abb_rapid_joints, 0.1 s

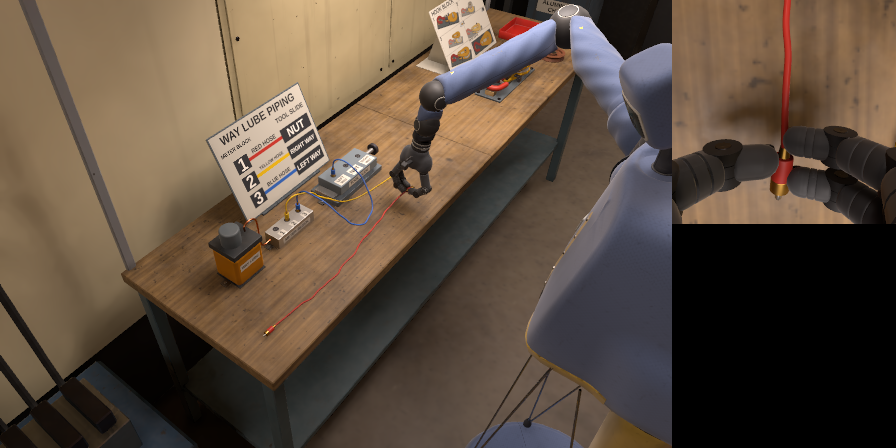R joints 103 49 -120 109 -59 -1 153, 748 -283 53, 12 12 -99, 99 -10 11, 4, tips 0 -15 158, 15 9 160, -15 13 159. Torso joints 773. Base. Camera 3 1018 1294, 46 -57 -68, -79 -61 -2
MoveAbsJ [102.6,48.9,-119.7,109.2,-59.0,-1.4,153.5], vmax, fine, tool0;
g_MoveTo 3.7;
Set_thumb [0.0,-15.3,157.5];
Set_index [15.2,8.7,160.2];
Set_middle [-15.2,13.2,159.1];
Set_torso [772.9];
Set_base [0.0,0.0,0.0];

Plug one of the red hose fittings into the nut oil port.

MoveAbsJ [102.5,55.1,-117.0,111.4,-51.5,-3.3,153.0], vmax, fine, tool0;
g_MoveTo 0.0;
Set_thumb [0.0,-0.2,148.6];
Set_index [15.2,-5.3,151.8];
Set_middle [-15.2,0.7,152.7];
Set_torso [772.1];
Set_base [0.0,0.1,0.0];
